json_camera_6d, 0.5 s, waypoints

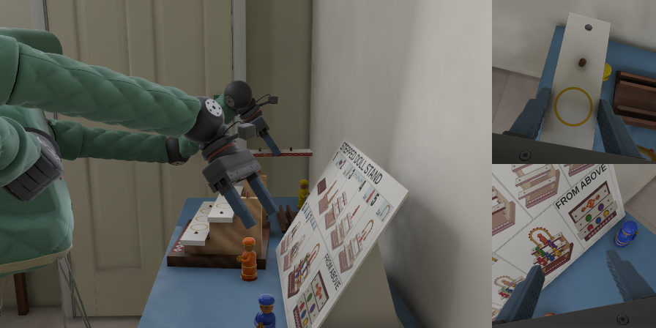R 25 92 873, 53 84 -13, -51 19 -84, 72. L 92 -45 1513, 56 80 20, 4 22 -98, 54. Camera 468, -1 -98 -22
{"right": {"position": [0.025, 0.092, 0.873], "rotation": [0.681, -0.507, -0.528, -0.507, 0.194, -0.840], "gripper": 0.072}, "left": {"position": [0.092, -0.045, 1.513], "rotation": [0.828, -0.554, -0.091, 0.037, 0.217, -0.976], "gripper": 0.054}}

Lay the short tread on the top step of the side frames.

{"right": {"position": [0.025, 0.091, 0.873], "rotation": [0.681, -0.508, -0.528, -0.507, 0.194, -0.840], "gripper": 0.072}, "left": {"position": [0.076, -0.082, 1.433], "rotation": [0.798, -0.489, -0.352, -0.282, 0.213, -0.935], "gripper": 0.044}}
